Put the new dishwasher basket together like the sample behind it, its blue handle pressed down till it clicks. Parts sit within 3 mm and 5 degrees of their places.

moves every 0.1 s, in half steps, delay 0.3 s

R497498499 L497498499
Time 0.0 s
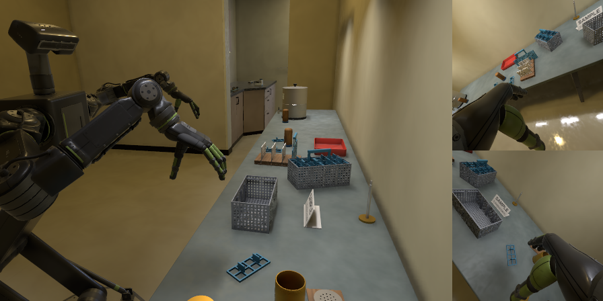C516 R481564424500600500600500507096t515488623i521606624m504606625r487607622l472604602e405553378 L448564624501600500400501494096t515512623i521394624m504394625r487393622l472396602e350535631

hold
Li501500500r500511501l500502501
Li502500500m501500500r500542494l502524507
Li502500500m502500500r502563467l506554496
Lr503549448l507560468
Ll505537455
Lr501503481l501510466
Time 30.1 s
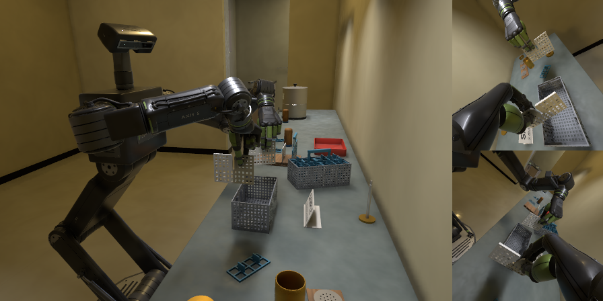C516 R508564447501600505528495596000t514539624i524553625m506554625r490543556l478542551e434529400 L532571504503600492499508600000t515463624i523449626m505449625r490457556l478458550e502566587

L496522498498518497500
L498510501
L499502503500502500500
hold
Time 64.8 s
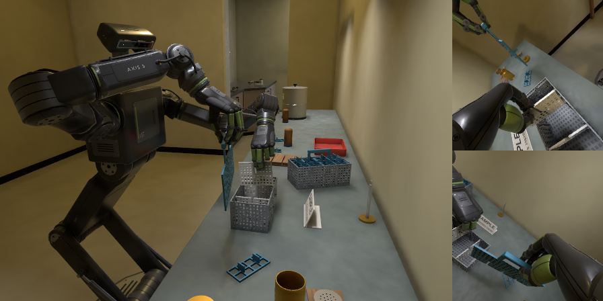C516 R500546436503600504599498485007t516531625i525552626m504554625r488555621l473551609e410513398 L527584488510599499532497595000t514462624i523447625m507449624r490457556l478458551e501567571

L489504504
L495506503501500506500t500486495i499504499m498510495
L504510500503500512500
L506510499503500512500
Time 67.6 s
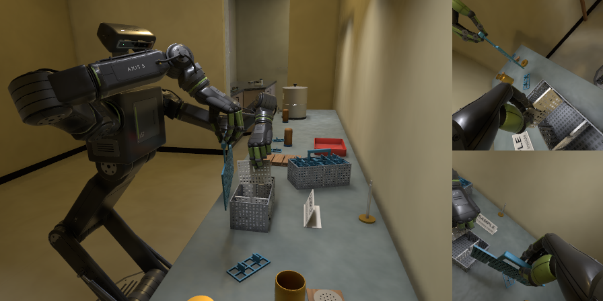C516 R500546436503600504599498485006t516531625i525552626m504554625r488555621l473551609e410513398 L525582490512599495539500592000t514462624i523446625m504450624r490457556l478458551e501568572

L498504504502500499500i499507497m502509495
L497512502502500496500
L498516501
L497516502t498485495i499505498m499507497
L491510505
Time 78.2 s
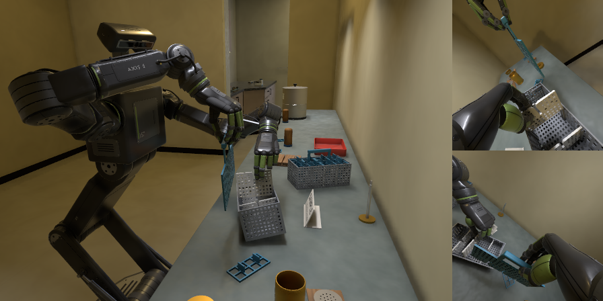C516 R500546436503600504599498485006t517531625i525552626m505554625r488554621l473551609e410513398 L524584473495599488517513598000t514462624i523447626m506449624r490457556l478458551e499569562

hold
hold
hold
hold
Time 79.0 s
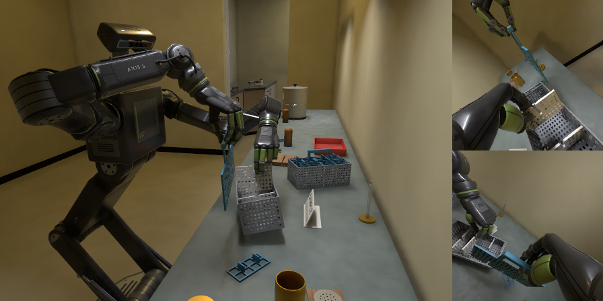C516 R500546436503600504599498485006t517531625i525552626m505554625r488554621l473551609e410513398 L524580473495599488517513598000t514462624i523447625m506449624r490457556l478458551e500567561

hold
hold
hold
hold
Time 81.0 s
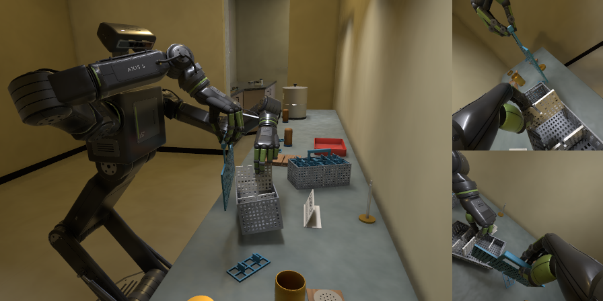C516 R500546436503600504599498485006t517531625i525552626m505554625r488554621l473551609e410513398 L525580473495599487515514598000t514462624i523447625m506449624r490457556l478458551e499568562

L498514504
L492508502
L488504503498500501500
L495506503500500507500t500485494i500505498
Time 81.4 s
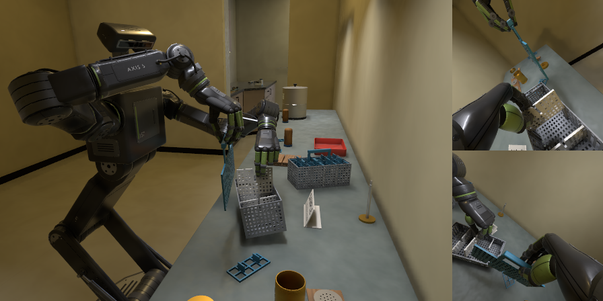C516 R500546436503600504599498485006t517531625i525552626m505554625r488554621l473551609e410513398 L525583473497599486512515598000t514462624i523447625m506449624r490457556l478458551e499570563

L504510502500500512500
L508512502500500512500
L506512503499500510500
L502512503
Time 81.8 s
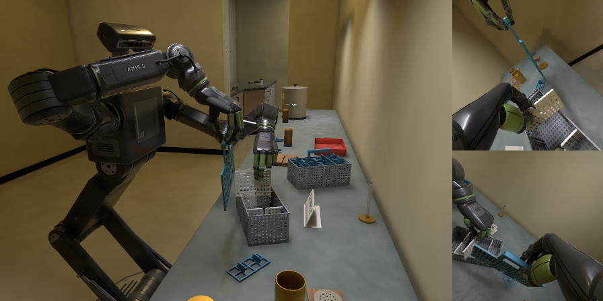C516 R500546436503600504599498485006t517531625i525552626m505554625r488554621l473551609e410513398 L524585473494599485511515598000t514462624i523447625m506449624r490457556l478458551e498572564

L499512503
L499514503
L498514501
L497510502
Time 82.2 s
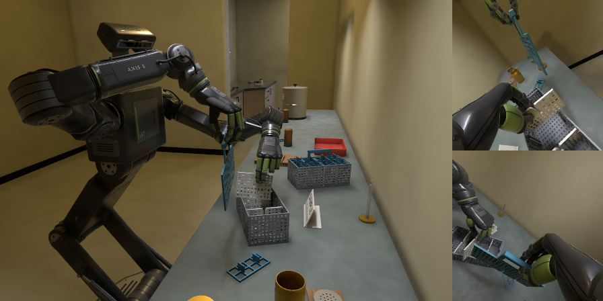C516 R500546436503600504599498485006t517531625i525552626m505554625r488554621l473551609e410513398 L525588473487598485510516598000t514462624i524447625m506449624r490457556l478458551e498572562

hold
hold
hold
L499478503
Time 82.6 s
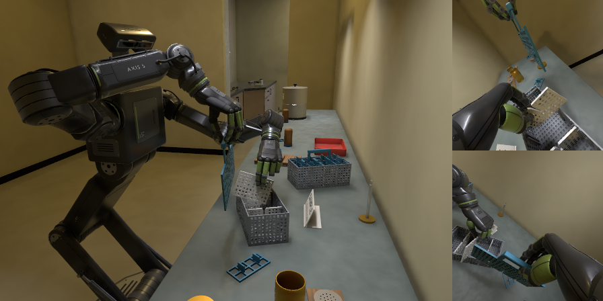C516 R500546436503600504599498485006t517531625i525552626m505554625r488554621l473551609e410513398 L525591473488598485510516598000t514462624i524447625m506449625r490457556l478458551e497573562

L499458503
L500448500
L499452503
L499468503
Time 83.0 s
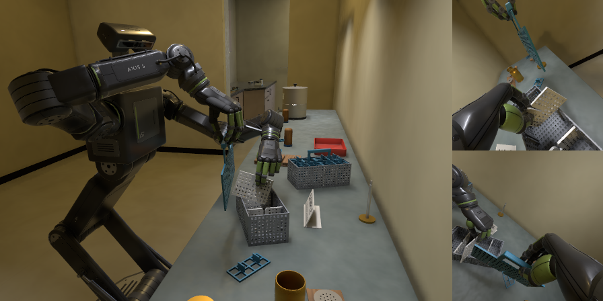C516 R500546436503600504599498485006t517531625i525552626m505554625r488554621l473551609e410513398 L525590473487598485510516598000t514462623i524447625m506449625r490457556l478458551e497573562

L499486503
hold
hold
R493496488 L501500502503494489500
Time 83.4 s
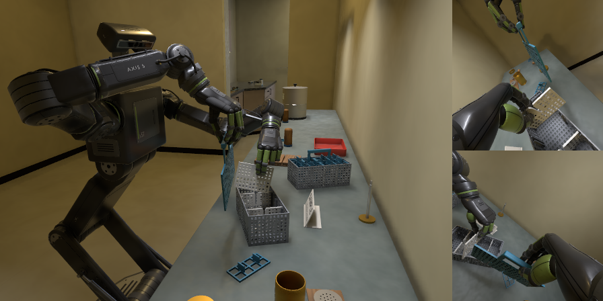C516 R500546436503600504599498484006t517531625i525552626m505554625r488554621l473551609e410513398 L526581473488598485510516598000t514462623i524447625m506449625r490457556l478458551e499568561

R490496471 L504502500508490474500t501485495m499510494
R484498458 L505504497509488469500
R484498454 L505502497508486467500
R488498463 L504502500505488474500
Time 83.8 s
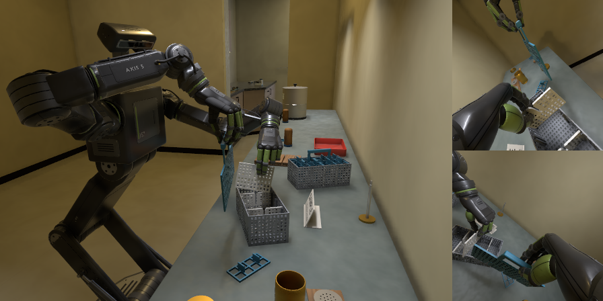C516 R499546434503600504599498485006t517531625i525552626m505554625r488554621l473551609e409514397 L526581473494599487508514599000t514462623i524447625m506449625r490457556l478458551e499568562

R491498477 L504500502504492484500
R495496491
hold
L498498504499500498500
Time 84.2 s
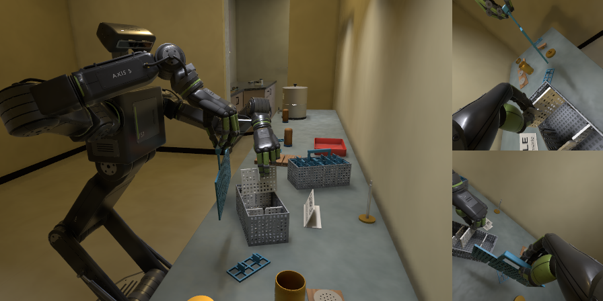C516 R497546425503600504599498485006t517531625i525552626m505554625r488554621l473551609e404518395 L528582472516598493502507600000t515462624i524446625m508449624r490457556l478458551e500569564

hold
hold
L498504501503502501500
L497512499505504501500
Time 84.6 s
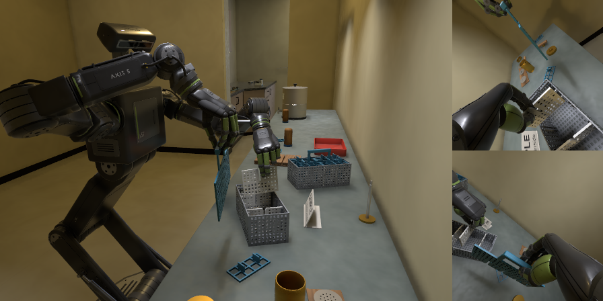C516 R497546424503600504599498485006t517531625i525552626m505554625r488554621l473551609e403518395 L529582472518598493501507600000t515462624i524446625m508449624r490457556l478458551e500569564

L496516500
L497514502
L493508504
L490504503
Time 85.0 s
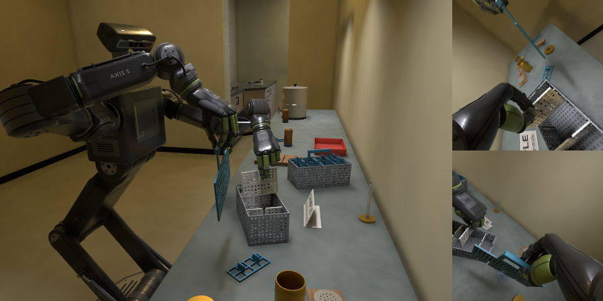C516 R496546424503600504599498485006t517531625i525552626m505554625r488554621l473551609e403518395 L528584472517598495502504600000t515462624i524446625m508449624r490457556l478458551e499568563

Rt501524491m500497499 L497504502499500505500
L504506502500500512500
L506506503498500513500
L506506503498500508500
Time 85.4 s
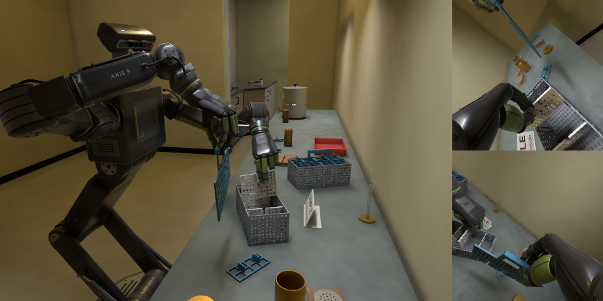C516 R496546424503600504599498485006t517531625i525552626m505554625r488554621l473551609e403518395 L527587472517598495502504600000t515462624i524446625m508449624r490457556l478458551e499570564

Lt502485494
hold
L499496503500500500500
hold
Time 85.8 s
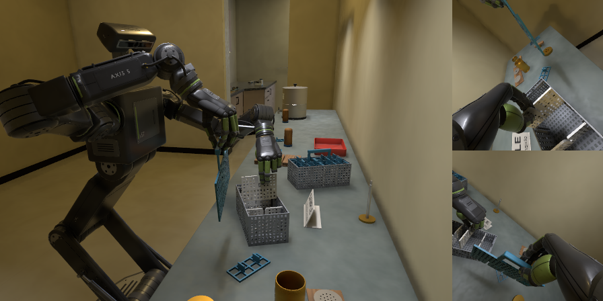C516 R497546424503600504599498485007t517531625i525552626m505554626r488555621l473551609e403518395 L529589472509599495502505600000t515462624i524446625m508449624r490457556l478458551e499570563

hold
L500498504499502503500
L500498504500502504500
L499500503
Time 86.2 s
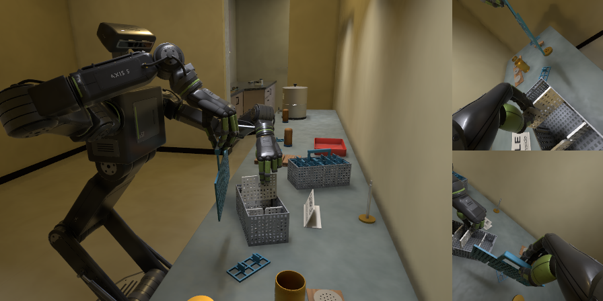C516 R496546424503600504599498485007t517531625i525552626m505554626r488555621l473551609e403518395 L529588472509599495502505600000t516462624i524446626m508449624r490457556l478458551e499570563

L499504503
L499508503
L499510503
L499512503
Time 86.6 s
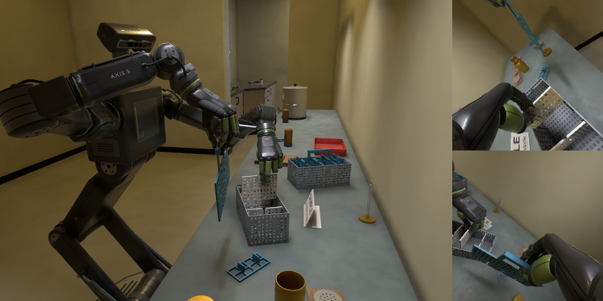C516 R497546424503600504599498485007t517531625i525552626m505554626r488555621l473551609e403518395 L529589472507600495503505600000t516462624i524446626m508449624r490457556l478458551e499570562

L498512504
L498506504
hold
L498498501
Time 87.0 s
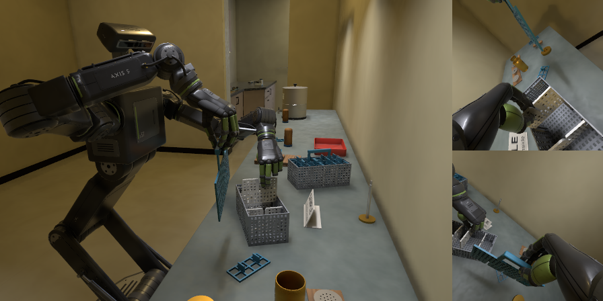C516 R496546424503600504599498485007t517531625i525552626m505554626r488555621l473551609e403518395 L529592472507600495503505600000t516462624i524446626m508449624r490457556l478458551e498571563

hold
L498502501
L499520503499502498500
L499542503
L499556503
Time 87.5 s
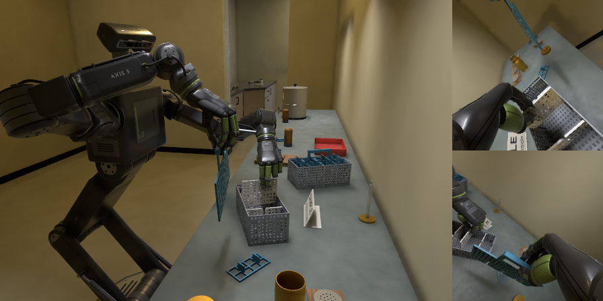C516 R496546424503600504599498485007t517531625i525552626m505554626r488555621l473551609e403518395 L529593472507600495503505600000t516462624i524446626m508449624r490457556l478458551e498572563

L498562504
L498552504
L499536503
L499518503
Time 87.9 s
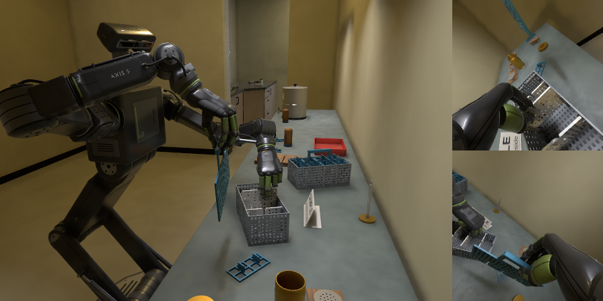C516 R496546424503600504599498485007t517531625i525552626m505554626r488555621l473551609e403518395 L529603472507600495504505600000t516462624i524446626m508449624r490457556l478458551e496576563

L497506502
hold
L499498503
hold
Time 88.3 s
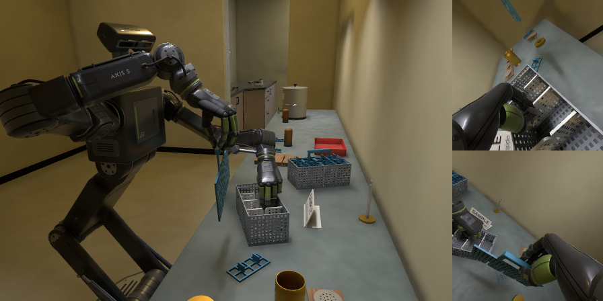C516 R497546424503600504599498485007t517531625i525552626m505554626r488555621l473551609e403518395 L529610472508600494504505600000t516462624i524446626m508449624r490457556l478458551e494580564

Rt502524491m500496498
Lt500489496i498505498m498507496
L498498501t500496499i499502500m499503499
L498500501t500501500i500499500m500499500
Lt500503500i501497500m501497500
L498500504t500504500i501494500m501495500
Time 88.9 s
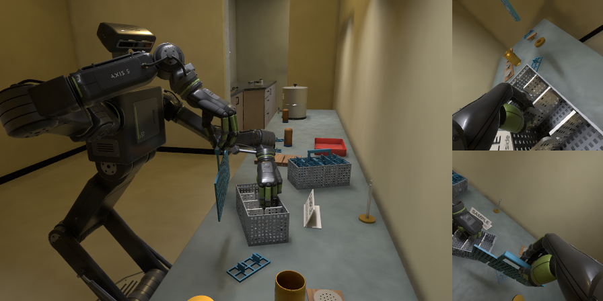C516 R496546424503600504599498485007t517531625i525552626m505554626r488555621l473551609e403518395 L529610472508600494504505600000t516462624i524446626m507449624r490457556l478458551e494580564

L498498504t500512500i500488500m500485500r500502503l500502504
L499492503t500509500m499487500r500502506l500501503
L499480503t500504500i499494499r500500505l501502506
L498466501i500499500m499498501r500500503l500501503
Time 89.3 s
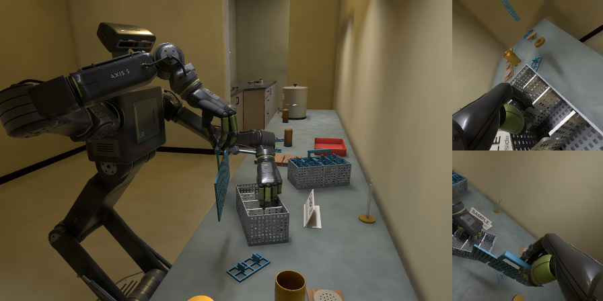C516 R496546424503600504599498485007t517531625i525552626m505554626r488555621l473551609e403518395 L529610472508600494504505600008t515466624i525441626m508445625r490457556l478458551e494580564

L499450503r500500502l500500503
R501498506 L499438505r500500502l500500502e517470501
R512504523497496499500 L495452524r500500502
R521512543497490499500 L494472545501502502500r500500502
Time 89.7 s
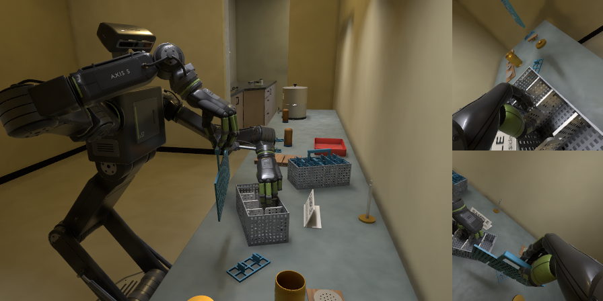C516 R496546424503600504599498485007t517531625i525552626m505554626r488555621l473551609e403518395 L529606472508600494504505600024t516473624i524434625m507433625r490459562l478460556e495579564

R532518562497484502500e542476512 L491476575502502503500l501500501
R541522573496482500500 L489470595502500503500r500501501
R544522578496480500500 L488466605502500503500r500501501
R542524579496480500500 L486466606503502505500
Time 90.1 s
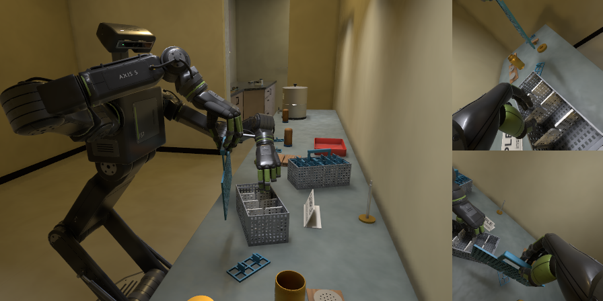C516 R500548430503600503599498490007t517531625i525552626m505554626r488555621l473551609e407517396 L528597479507600495505505600024t516472624i524434626m506433625r490459565l478460558e497575568

R543524577497480499500 L483464605
R542524575497480499500e567486530 L483466605503500505500l500501501
R542524575497482502500e567486535 L485466604503500505500
R543524577497482502500e570492540 L487466603503502505500
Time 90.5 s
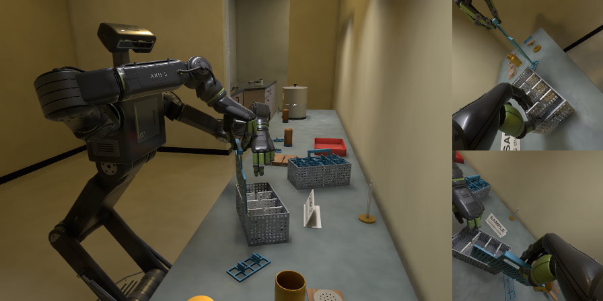C516 R510554446501600499600499505006t517531625i525552626m505554626r488555621l473551609e420512400 L526590502505600496505503600024t516472624i524434626m506433625r490460566l479460559e497576586

R543524577496480500500e569498543 L486466606503502505500
R541522573496480500500e565502543 L487466600
R531516556497486499500e551504535 L488474577502500503500
R519510535500492500500e532504523 L490482550
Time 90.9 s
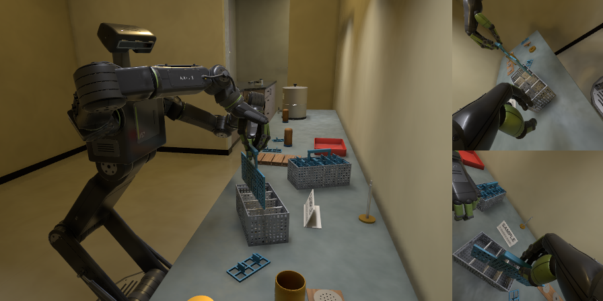C516 R520560463500600497598501519006t517531625i525552626m505554626r488555621l473551609e435510408 L523583524502600498505502600024t516472624i524434626m506433625r490460566l479461560e494574603

R506504515500496500500 L495490524
hold
hold
hold
